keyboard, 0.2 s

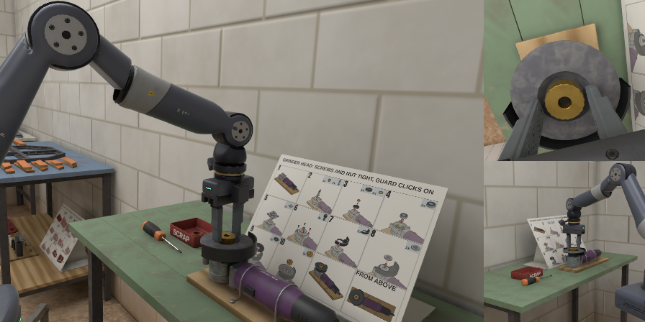R -15 289 750, 1 100 0, 70 -1 72, 46. Camera 411, 1 17 98, 100 -6 0

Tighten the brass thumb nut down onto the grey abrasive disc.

> k1 q25
